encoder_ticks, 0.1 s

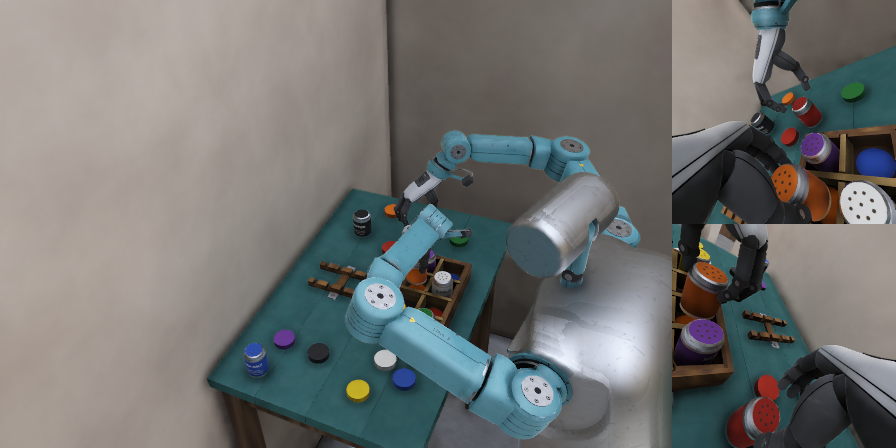R joints 112 57 -88 92 103 -62 -14, 595 -256 946, 0 0 -100, 67 74 0, 56, tips 15 11 124, 22 82 125, 4 82 125. L joints 123 10 -94 100 76 -66 61, 506 -89 965, 0 0 -100, -81 59 0, 44, tips 15 -16 124, 21 -75 125, 4 -75 125. Torso joints 177. Base. Camera -55 914 2004, 49 -61 -62, -82 -57 -8
3323,2700,1050,3098,3219,1338,1888,56,15,11,124,22,82,125,4,82,125,3448,2157,983,3182,2913,1300,2738,44,15,-16,124,21,-75,125,4,-75,125,177,0,0,2048

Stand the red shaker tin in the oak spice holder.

3309,2703,1047,3101,3212,1352,1886,56,15,12,124,22,81,125,4,81,125,3447,2155,960,3184,2904,1321,2748,29,16,-30,122,20,-66,124,4,-71,124,177,0,0,2048
